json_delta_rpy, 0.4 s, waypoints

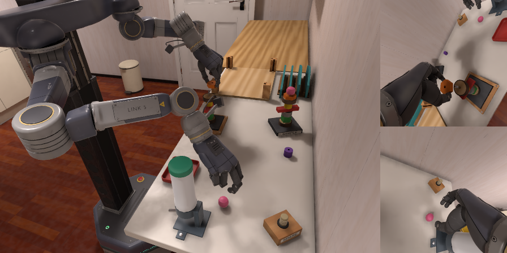R 605 -271 106, 0 0 -100, 91 -42 0, 46, tips 15 16 124, 24 77 125, 6 77 125, -10 41 66, -21 39 59. L 462 115 190, 9 18 -98, -90 43 0, 21, tips 15 -21 124, 15 -69 125, 6 -45 63, -10 -43 56, -22 -41 51. Base. Camera 719 -700 609, -33 74 -59, 93 36 -8

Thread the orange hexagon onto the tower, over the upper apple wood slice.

{"right": {"position": {"x": -0.5, "y": -0.8, "z": -0.2}, "rotation": {"roll": 0.6, "pitch": 0.1, "yaw": 0.7}, "thumb": {"thumb_x": 0.3, "thumb_y": 0.0, "thumb_z": 0.0}, "index": {"index_x": 0.0, "index_y": -0.8, "index_z": 0.0}, "middle": {"middle_x": 0.0, "middle_y": -0.1, "middle_z": 0.0}, "ring": {"ring_x": 0.0, "ring_y": 0.0, "ring_z": -0.3}, "little": {"little_x": -0.2, "little_y": 0.2, "little_z": 0.2}}, "left": {"position": {"x": -10.2, "y": -12.5, "z": -6.0}, "grip": 0.06, "thumb": {"thumb_x": 0.9, "thumb_y": -15.0, "thumb_z": -3.7}, "index": {"index_x": 1.7, "index_y": 14.3, "index_z": -3.3}, "middle": {"middle_x": 0.0, "middle_y": -0.1, "middle_z": 0.0}, "ring": {"ring_x": -0.1, "ring_y": -0.3, "ring_z": -0.3}, "little": {"little_x": 0.5, "little_y": 0.4, "little_z": -0.3}}}
